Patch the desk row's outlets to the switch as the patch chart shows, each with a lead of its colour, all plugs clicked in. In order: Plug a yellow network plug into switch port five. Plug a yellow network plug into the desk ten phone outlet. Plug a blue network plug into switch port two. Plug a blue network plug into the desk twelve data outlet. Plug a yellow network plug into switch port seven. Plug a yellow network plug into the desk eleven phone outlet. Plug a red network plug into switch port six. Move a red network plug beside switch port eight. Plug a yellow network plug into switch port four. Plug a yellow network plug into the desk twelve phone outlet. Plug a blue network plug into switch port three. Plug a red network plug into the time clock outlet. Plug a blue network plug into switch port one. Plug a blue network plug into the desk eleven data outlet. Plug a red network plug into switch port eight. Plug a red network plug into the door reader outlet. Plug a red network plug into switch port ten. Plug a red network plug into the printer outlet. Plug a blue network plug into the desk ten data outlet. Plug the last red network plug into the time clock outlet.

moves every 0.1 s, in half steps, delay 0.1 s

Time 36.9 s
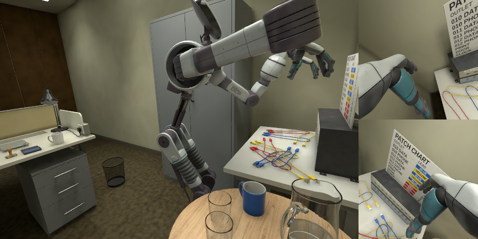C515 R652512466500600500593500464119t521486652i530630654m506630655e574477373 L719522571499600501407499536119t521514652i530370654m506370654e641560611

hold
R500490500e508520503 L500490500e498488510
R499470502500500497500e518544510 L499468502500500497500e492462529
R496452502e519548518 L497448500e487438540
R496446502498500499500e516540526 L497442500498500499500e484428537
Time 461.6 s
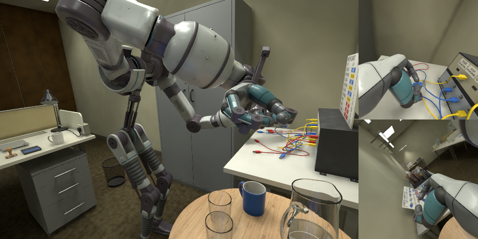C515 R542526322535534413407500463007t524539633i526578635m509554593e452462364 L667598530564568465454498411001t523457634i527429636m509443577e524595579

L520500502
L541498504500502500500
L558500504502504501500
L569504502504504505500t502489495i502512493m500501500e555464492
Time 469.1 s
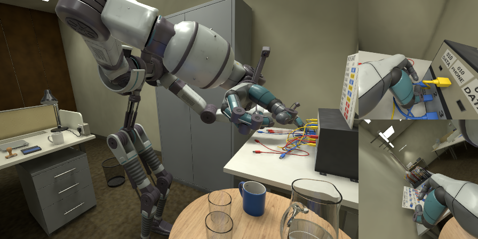C515 R542526322535534413407500463007t524539633i526578635m509554593e452461364 L700606521559570460453490412005t524460634i526423635m509446593e550575566

L498506499498498503500
Lt500496500i501505500
L501502498t500501500i500505500
L505502496i500505500
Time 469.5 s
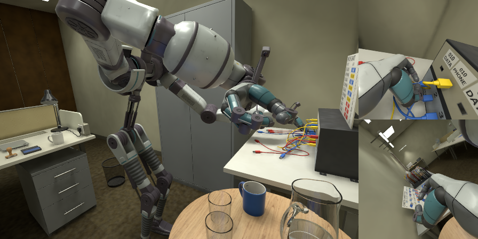C515 R542526322535534413407500463007t524539633i526578635m509554593e452462364 L700607521558571460454489412000t524456634i527429635m509446593e551575565

L509500491t500497498i500503498
L510500490t502487494i502510494m500500497
L510500490t503480490i503517490m500501496
L512502489t504478489i504519488m500500496
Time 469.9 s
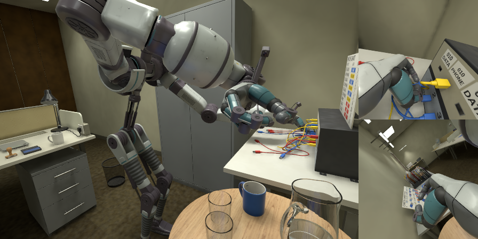C515 R542526322535534413407500463007t524539633i526578635m509554593e452462365 L701607520559571460454489412000t523457633i527429636m509446591e552574564

L515502486m500500496
L515502486m500500496
L515504486m500500496
hold
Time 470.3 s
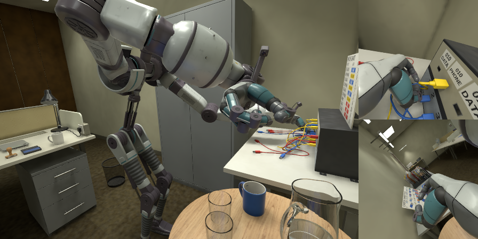C515 R542526322535534413407500463007t524539633i526578635m509554593e452462365 L702607520559570460454489412000t521457633i527429636m509446586e552573563

Lm500500496
hold
Lm500500496
L507504490
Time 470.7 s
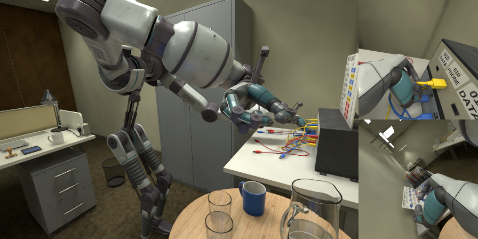C515 R542526322535534413407500463007t524539633i526578635m509554593e452462364 L702607519559570460454489412000t521457633i527429636m509446582e553572563

L500504497m500499498
L492504504t504484492i503516491
L491504506t501495497i501506497m500500501
L492502504t498501500i499500500
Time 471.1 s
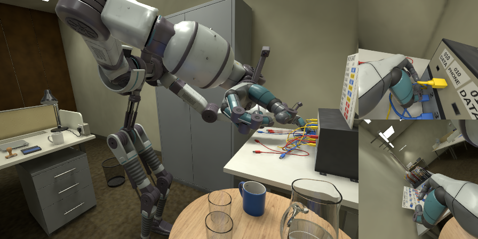C515 R542527322535534413407500463007t524539633i526578635m509554593e452462364 L702607519559570460453489412000t523456634i529429636m509445579e552574564

Li498499500
Lt499502500i499498500
Lt500503500
Lt501504499i499495499m500501505
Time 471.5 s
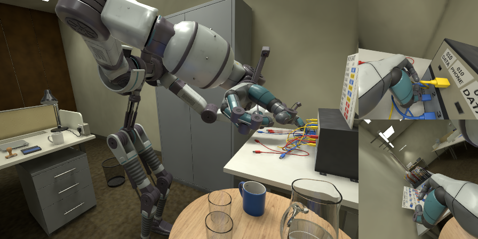C515 R542526322535534413407500463007t524539633i526578635m509554593e452462364 L701607520559571460454489412001t521458634i527428636m509446580e551574564

Lt502502499i499496499m500500507
Lt502500500m500500508
L490500510m500499507
L473498525m500500505
